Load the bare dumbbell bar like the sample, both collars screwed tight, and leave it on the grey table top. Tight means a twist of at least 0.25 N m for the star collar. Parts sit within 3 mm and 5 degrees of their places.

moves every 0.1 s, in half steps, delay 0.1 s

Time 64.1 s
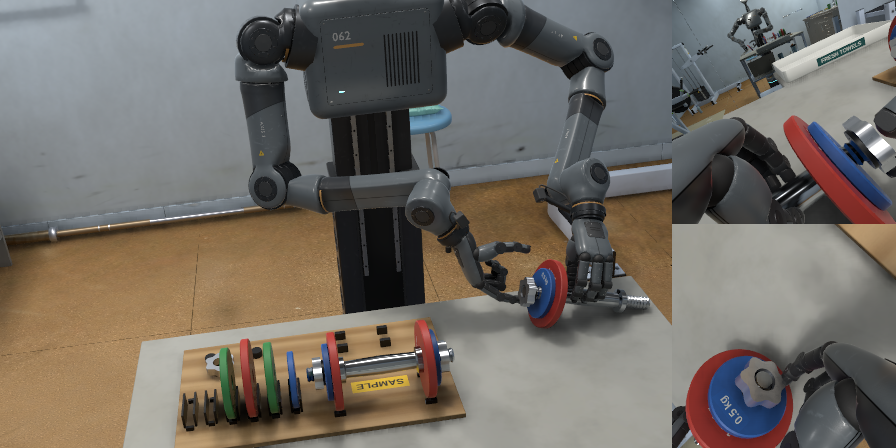C528 R567714592596527509477593472053t517501624i528596625m506544575r487540566e452682645 L594721585476595480486517597023t517473623i525434625m506432625r486433620e624646698

R510468502
R510468492i500494500
R511470481498500499500
R511476471i500498500
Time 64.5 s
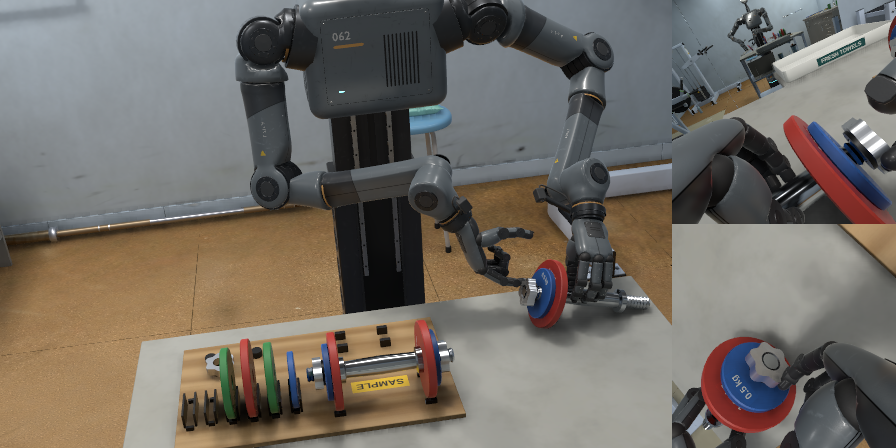C528 R569707594596527509477593472049t517501624i527589625m506544575r487540566e453682645 L594721585476595480486517597024t517473623i525433625m506432625r486433620e624646698

R508486464i500501500
R506494460i501504500
R504502459i501506500
R502514460i501507499e506490475
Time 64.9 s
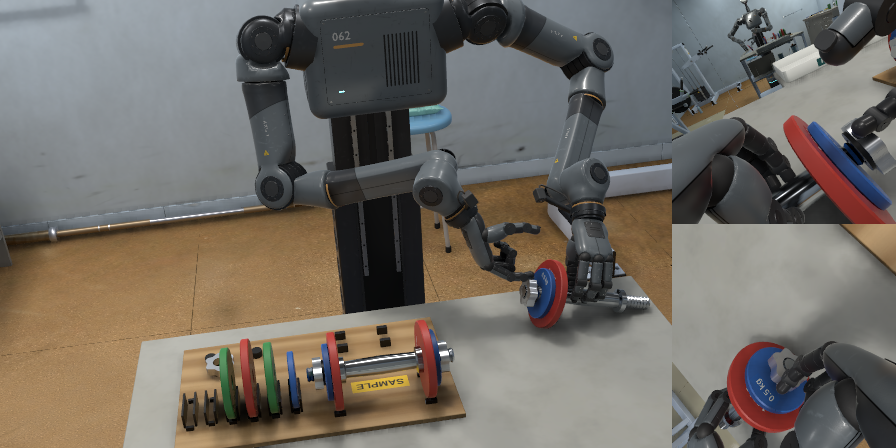C528 R571703588596526509477593472047t517501624i527585625m506544575r487540566e457680641 L594721585476595480486518597024t517473623i525433625m506432625r486433620e624646698

R498524464i501508499e501492478
R495530472i501509499
R494524484i501510499
Ri501509499
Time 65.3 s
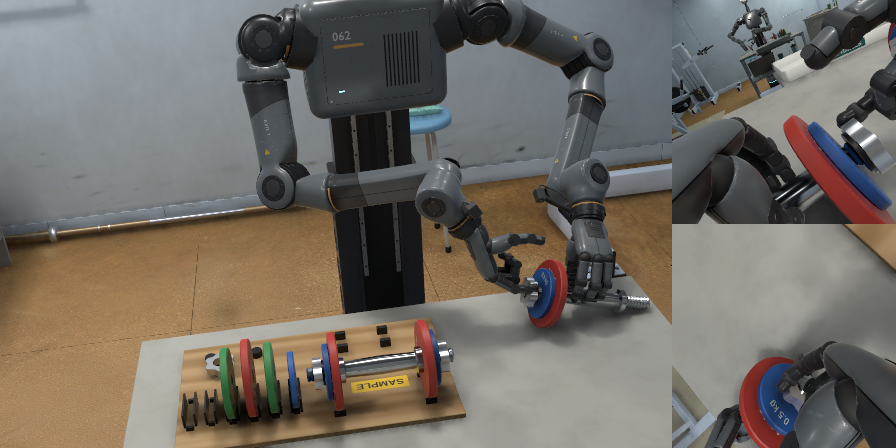C528 R572706581596526509478593471049t517501624i527588625m506544575r487540566e458679636 L594721585476595480486517597024t517473623i525434625m506432625r486433620e624646698

hold
hold
R494518498 Lm500504498
R488532499i500502500
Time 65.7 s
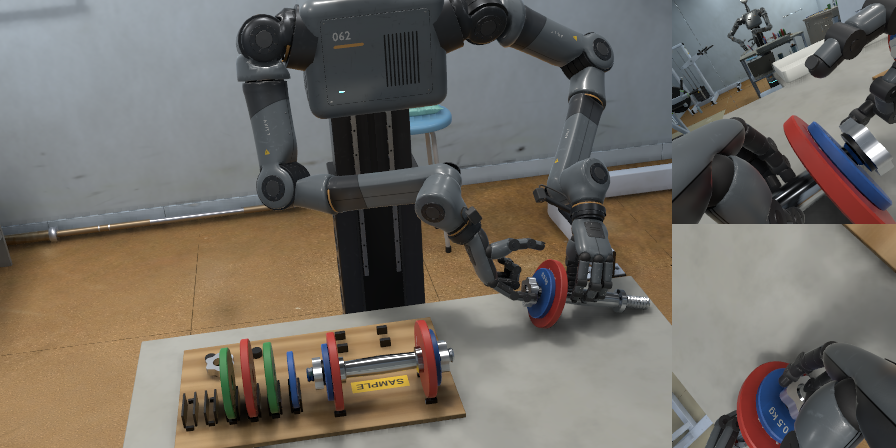C528 R571707580596526509477593471052t517501624i528594625m506544575r487540566e457679636 L594721585476595480486517597024t517473623i525434625m506432625r486433620e624646698

R487536508502500501500i500501500
R490530518i500499500 Lt502483496i499511497m500504499
R492524526i500498500 Lt502482495
R495516531i500497500
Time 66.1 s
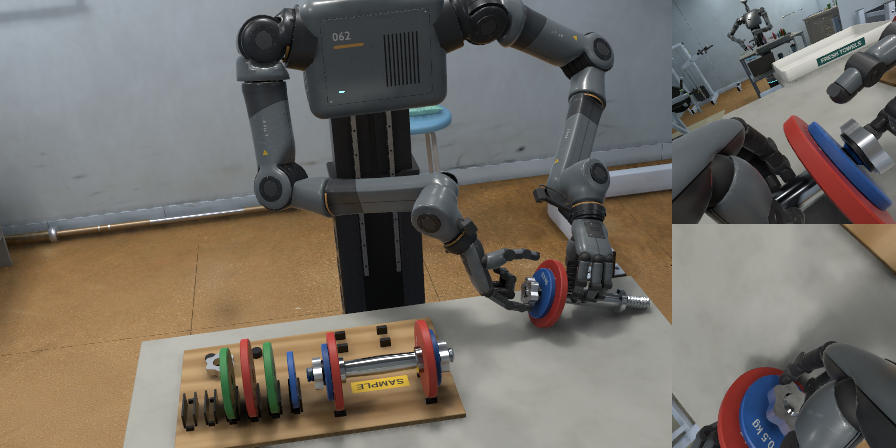C528 R569713582596527509477593471053t517501624i528596624m506544575r487540566e456680639 L594721585476595480486517598023t517473623i525434625m506432624r486433620e624646698

R497508535i500496501
R499498536i500495501
R501488533
R505482528i500494501e493502510
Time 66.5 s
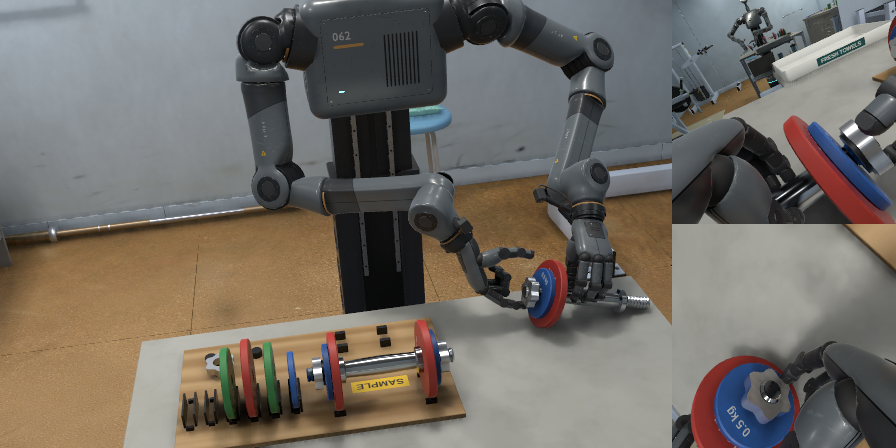C528 R568715590596527509477593472052t517501624i528595625m506544575r487540566e454682645 L594721585476595480486517598023t517473623i525434625m506432624r486433620e624646698

R506474519i499493501
R508470510i499493501
R510468500
R512468489i500495500 Lt502483496
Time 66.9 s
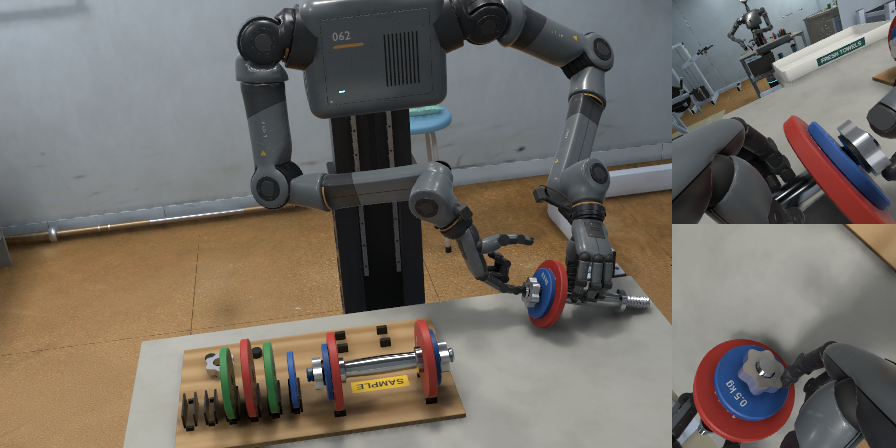C528 R569711594596527509477593472051t517501624i528592625m506544575r487540566e453682646 L594721585476595480486517597023t517473623i525434625m506432624r486433620e624646698

R511472478
R510476468 L496508499
R508486461i500501500 L494508501
R503496458i501505500 L493510500t502485496r500503499
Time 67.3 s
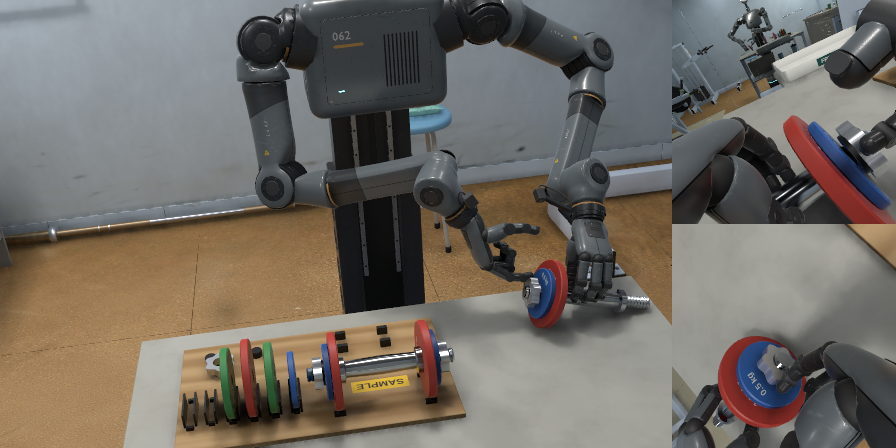C528 R572704591596526509477593472047t517501624i527585625m506544575r487540566e456681643 L594721585476595480486517597023t517472623i525433625m506432624r486433620e624646698

R500506458i501507500
R499514460i501509499
R495526465i501512499 L492510501t502487497i499511497r500503499
R492534473i502514499 Lr500503499
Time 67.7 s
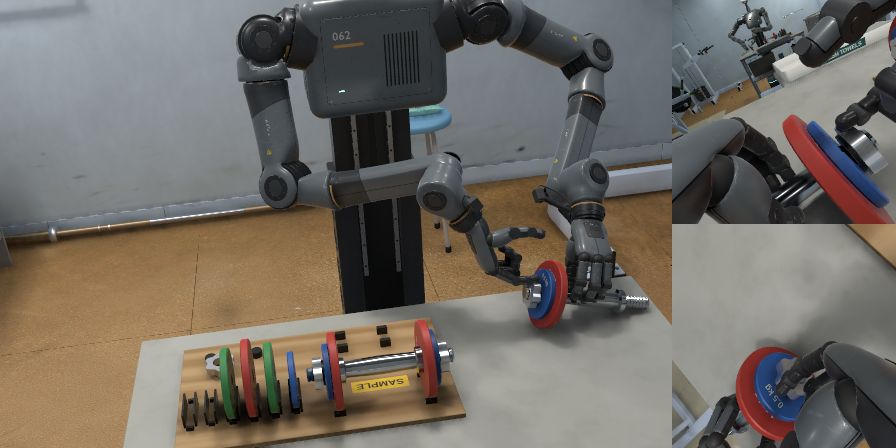C528 R572704584596526509477593472046t517501624i527582626m506544575r487540566e459679638 L594721585476595480486517597023t517472623i525433625m506432624r486433620e624646698

R490540483i502516499e491500491 L493510500t502486496r500503499
R487544494i502515498 L493510500t502485496
R485546507i502515497 L493508500
R486542520503500502500i501512497
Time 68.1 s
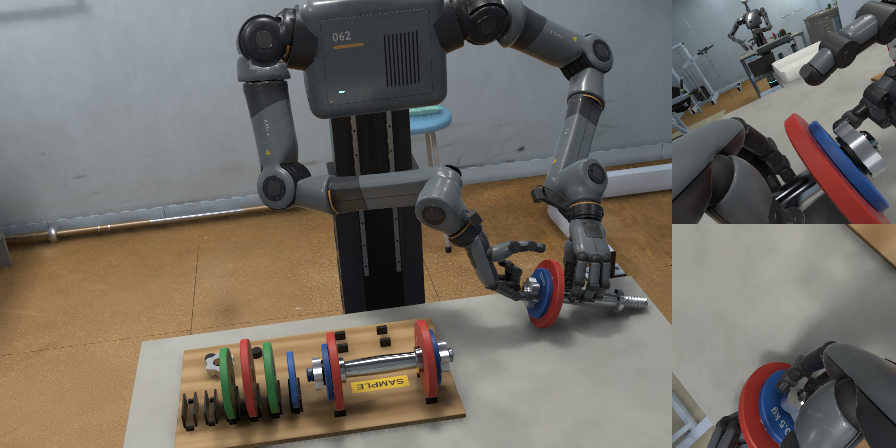C528 R571709580596526509478593470049t517501624i527589626m506544575r487540566e458679637 L593721585476595480486517597023t517473623i525433625m506432624r486433620e623646698

R488532531 L494510501t502483495
R491520533i500499500
R494508533i499493502 L493510500
R494500533i499491502 Li499511497
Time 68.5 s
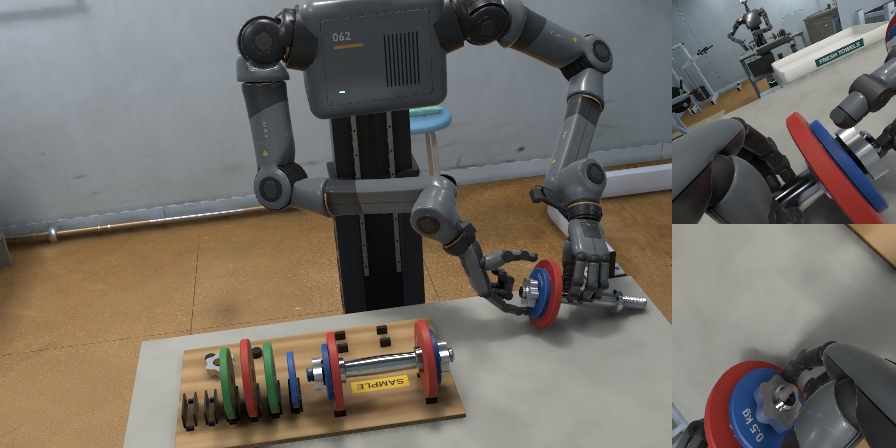C528 R569715585596527509477593471055t517501624i529601623m506544575r487540566e455681641 L592721585476595480486517597023t517472623i525433625m506432624r486433620e623647698

R498490530 L493510500
R500482527i499492501
R505474521i499491501 L494510501
R506470512i499490502 L494510501
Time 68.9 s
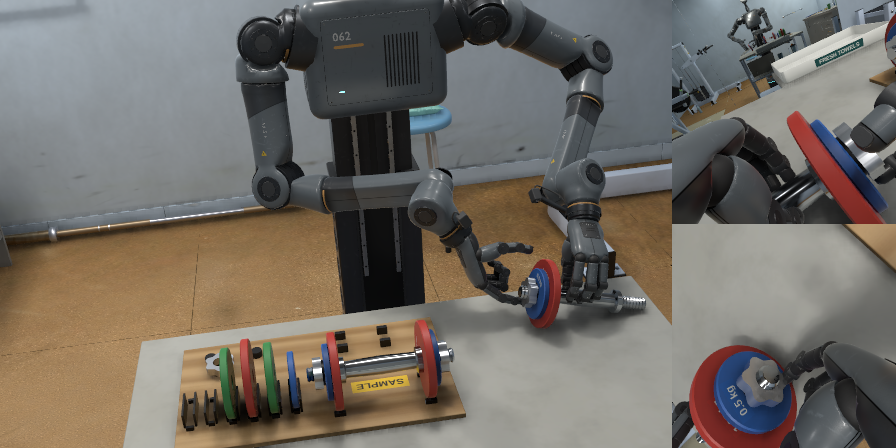C528 R568714592596527509476593472053t517501624i528598624m506544575r487540566e454682646 L592721585476595480486517597023t516472623i525433625m506432624r486433620e623647698

R507466500i499489502e504496491
R510464490i499490501e507494483 L494510501
R511468478
R509476470 Lt503483496i499513497m500506499r500503499
